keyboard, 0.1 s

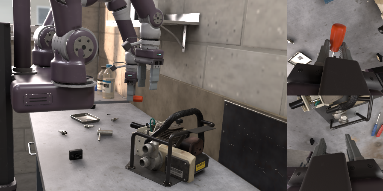R 23 184 1094, 0 100 0, 66 0 -75, 50. L -41 306 1444, -1 100 0, -15 0 -99, 29. Base. Camera 1394, 1 20 98, 100 -5 0

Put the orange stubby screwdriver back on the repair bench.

L> x29 B 3 24 0.0
